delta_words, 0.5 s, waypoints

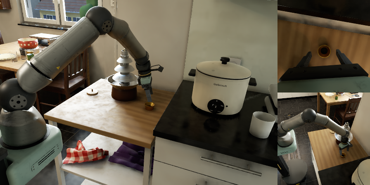R 81 511 1067, 26 97 -3, -12 0 -99, 84. Base. Camera 1411, 2 42 91, 100 -4 0

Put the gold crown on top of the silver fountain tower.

R right 4 down 48 tipaway 0
